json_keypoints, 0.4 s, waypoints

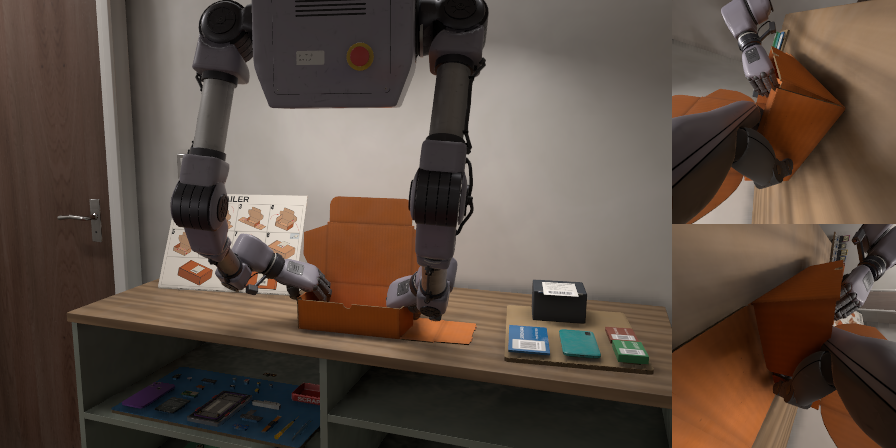R 272 -127 21, 74 -20 -64, 17 98 -10, 0, tips 14 36 124, 21 48 125, 5 50 124, -11 49 121, -28 48 109. L 295 113 32, 55 -20 -81, 12 98 -16, 16, tips 13 -36 122, 22 -68 125, 5 -68 125, -13 -67 121, -32 -66 109. Base. Camera -1231 -191 498, 97 16 -17, 16 -99 -1
{"right": {"points": [182.8, -103.7, 98.1, 269.9, -137.2, 22.0, 273.4, -117.6, 19.9], "thumb": [14.4, 36.3, 123.8], "index": [20.5, 48.5, 124.8], "middle": [5.0, 49.5, 123.8], "ring": [-10.9, 49.1, 121.4], "little": [-28.2, 47.9, 108.5]}, "left": {"points": [230.0, 136.8, 129.8, 297.6, 131.0, 29.2, 293.2, 95.4, 34.9], "thumb": [12.6, -36.5, 121.8], "index": [22.3, -67.5, 124.8], "middle": [5.0, -67.8, 125.5], "ring": [-12.6, -67.3, 121.4], "little": [-32.0, -65.6, 109.3]}, "base": [0.0, 0.0, 0.000]}

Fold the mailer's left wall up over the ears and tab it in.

{"right": {"points": [175.7, -100.4, 87.0, 264.5, -129.8, 11.1, 267.9, -109.7, 10.0], "thumb": [19.2, 66.9, 109.9], "index": [19.0, 34.5, 117.4], "middle": [5.0, 44.1, 120.8], "ring": [-10.9, 45.7, 120.0], "little": [-28.0, 47.8, 108.4]}, "left": {"points": [213.1, 124.4, 105.6, 297.6, 123.9, 19.8, 295.2, 103.9, 19.9], "thumb": [17.3, -59.2, 111.9], "index": [21.5, -54.3, 120.6], "middle": [5.0, -60.3, 122.9], "ring": [-12.6, -64.1, 120.7], "little": [-32.0, -64.7, 109.1]}, "base": [-0.1, 0.3, 0.000]}
